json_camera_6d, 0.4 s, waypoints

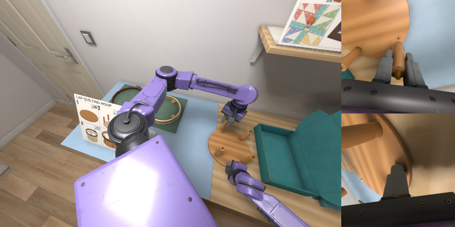R 319 275 613, 17 4 98, -24 97 0, 0. L 307 48 631, 0 60 80, -71 -57 42, 24. Base. Head 58 54. Camera 1533, 0 -59 -80
{"right": {"position": [0.319, 0.275, 0.613], "rotation": [0.956, 0.237, -0.173, -0.240, 0.971, 0.005], "gripper": 0.000}, "left": {"position": [0.307, 0.048, 0.631], "rotation": [-0.707, 0.570, -0.419, -0.707, -0.567, 0.423], "gripper": 0.024}, "base": [0.000, 0.000, 0.000], "head": [1.018, 0.935]}

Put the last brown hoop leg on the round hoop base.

{"right": {"position": [0.320, 0.277, 0.616], "rotation": [0.956, 0.233, -0.181, -0.237, 0.972, 0.000], "gripper": 0.000}, "left": {"position": [0.307, 0.072, 0.663], "rotation": [-0.708, 0.569, -0.419, -0.707, -0.567, 0.423], "gripper": 0.000}, "base": [0.001, 0.000, -0.001], "head": [1.017, 0.935]}
